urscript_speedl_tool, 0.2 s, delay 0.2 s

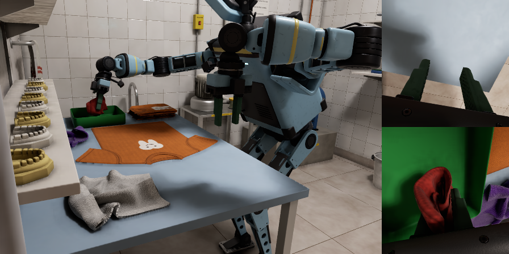R -416 299 1284, -10 89 -44, 51 -33 -80, 17. L 101 195 737, 0 100 0, 89 0 46, 44. Base. Camera 1129, 1 28 96, 100 -3 0

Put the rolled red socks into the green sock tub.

speedl(in_tool([0.015, -0.020, 0.061, 0.00, 0.00, 0.00]), a=5) # right
rq_move(220) # right
speedl(in_tool([0.000, 0.000, 0.000, 0.00, 0.00, 0.00]), a=5) # left
rq_move(153) # left
set_base([0.000, 0.000, 0.00])
